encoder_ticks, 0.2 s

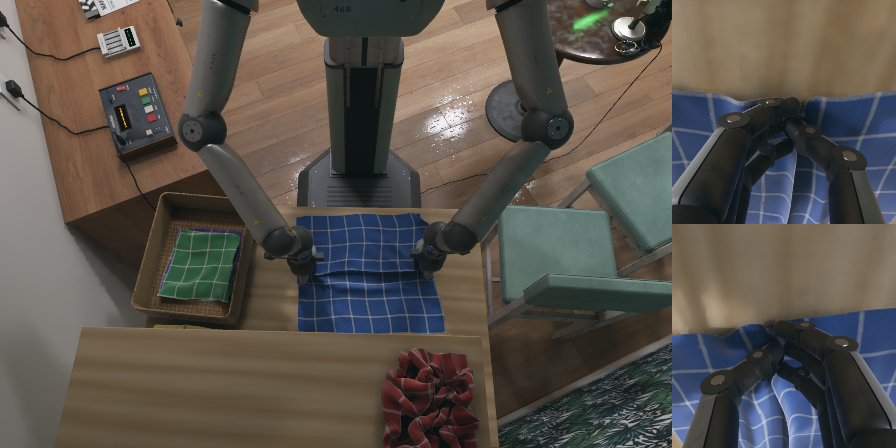R joints 49 24 -80 65 -64 -29 -61, 506 -163 759, -1 0 -100, -100 -3 1, 0, tips 0 -10 145, 23 1 145, 0 7 148, -23 -2 145. L joints 50 26 -85 69 -64 -27 -55, 491 170 760, -2 0 -100, 100 1 -2, 0, tips 0 11 146, 23 5 144, 0 -6 148, -23 4 144. Torso joints 882. Base. Camera 874 -39 2008, -38 -3 -93, -1 100 -3
2606,2323,1133,2784,1315,1722,1354,0,0,-10,145,23,1,145,0,7,148,-23,-2,145,2621,2349,1084,2829,1323,1745,1417,0,0,11,146,23,5,144,0,-6,148,-23,4,144,882,0,0,2048

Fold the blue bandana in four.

2607,2331,1136,2802,1305,1717,1365,0,0,1,140,23,-1,144,0,-3,144,-23,-4,145,2624,2356,1088,2844,1310,1742,1428,0,0,-3,140,23,4,144,0,5,144,-23,5,144,882,0,0,2048
